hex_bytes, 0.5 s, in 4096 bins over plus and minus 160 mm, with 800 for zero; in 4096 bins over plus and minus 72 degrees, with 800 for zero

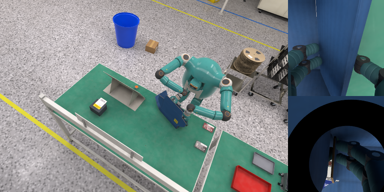R 363 1434 914, -71 60 -37, 53 11 -84, 0, tips 0 -9 145, 12 7 146, -12 5 146. L 506 1429 726, -10 98 -17, 61 -7 -79, 40, tips 0 26 145, 12 -34 147, -12 -29 147. Base. Camera 1464, 8 81 58, 99 -10 0

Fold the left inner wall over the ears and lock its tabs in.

800800800800800800FFF8008008008008008008008008008047FF7FB809819803C0980080080080087E7FE80081A804800800800
